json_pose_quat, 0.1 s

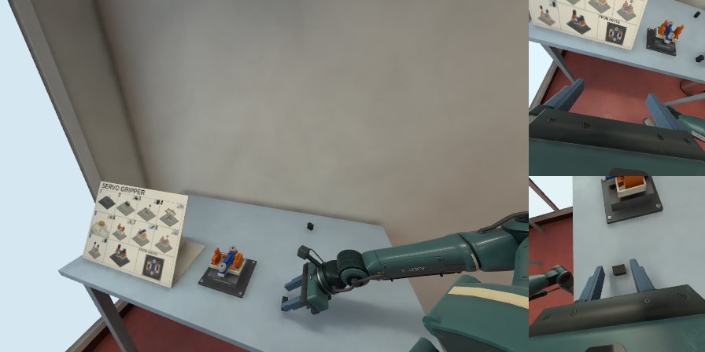R 367 -260 853, 46 49 -74, 72 -69 -1, 46. L 439 270 981, 51 -52 -69, -71 -71 0, 110. Base. Camera 110 -44 1360, 81 -44 -39, -48 -88 0
{"right": {"position": [0.367, -0.260, 0.853], "rotation": [0.145, -0.859, -0.364, -0.330], "gripper": 0.046}, "left": {"position": [0.439, 0.270, 0.981], "rotation": [0.154, 0.848, -0.352, 0.365], "gripper": 0.110}, "base": [0.000, 0.000, 0.000]}

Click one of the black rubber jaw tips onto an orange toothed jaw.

{"right": {"position": [0.371, -0.257, 0.840], "rotation": [0.143, -0.857, -0.369, -0.331]}}
